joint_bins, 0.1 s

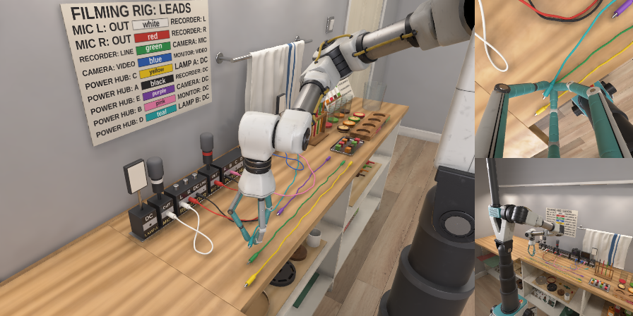R joints 67 23 -109 118 56 -77 -98, 374 33 52, 0 1 -100, -94 -35 -1, 4, tips 0 -16 198, 4 2 199, -3 2 199. Torso joints 465. Base. Camera 48 555 600, 52 -72 -46, -81 -59 0

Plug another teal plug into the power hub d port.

129 133 132 132 130 127 135 20 128 128 128 128 128 128 128 128 128 128 128 128 128
